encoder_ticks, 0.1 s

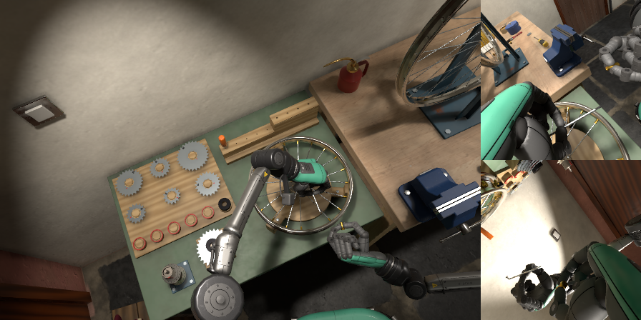R joints 70 46 -104 126 -63 -43 26, 444 42 254, 95 20 22, -21 98 0, 0, tips 18 36 106, 19 53 107, 6 45 64, -10 42 57, -22 41 52. L joints 104 30 -111 64 -36 69 121, 537 89 226, -20 -3 -98, -11 99 -1, 0, tips 18 -38 106, 19 -51 108, 6 -44 65, -10 -43 57, -21 -41 52. Torso joints 331. Base. Camera 250 218 1181, 40 5 -91, -12 -99 -11
2847,2572,864,3477,1326,1558,2341,0,18,36,106,19,53,107,6,45,64,-10,42,57,-22,41,52,3230,2392,790,2778,1640,2834,3422,0,18,-38,106,19,-51,108,6,-44,65,-10,-43,57,-21,-41,52,331,0,0,2048

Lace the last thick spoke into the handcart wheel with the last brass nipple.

2806,2536,840,3423,1278,1555,2376,0,18,39,104,20,50,106,6,45,64,-11,42,57,-21,40,53,3162,2390,793,2761,1639,2793,3364,0,18,-42,105,20,-47,106,6,-44,65,-10,-43,57,-21,-41,52,331,0,0,2048
